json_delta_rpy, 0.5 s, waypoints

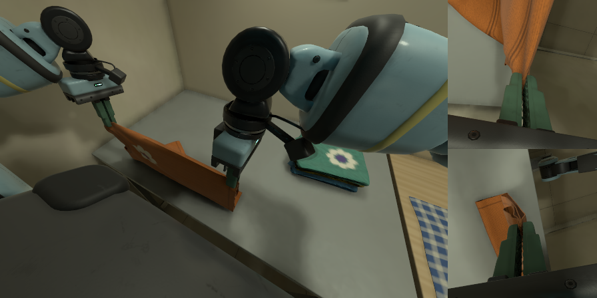R 346 95 982, -20 1 -98, -98 1 20, 4. L 345 493 982, -19 0 -98, -98 -1 19, 4. Base. Head 29 49. Camera 200 37 1253, 58 32 -75, 48 -88 0

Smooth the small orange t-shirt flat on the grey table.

{"right": {"position": {"x": 0.0, "y": -0.1, "z": 0.1}, "grip": 0.05}, "left": {"position": {"x": 0.0, "y": 0.1, "z": 0.1}, "grip": 0.05}, "head": {"pan": 0.1, "tilt": 0.0}}
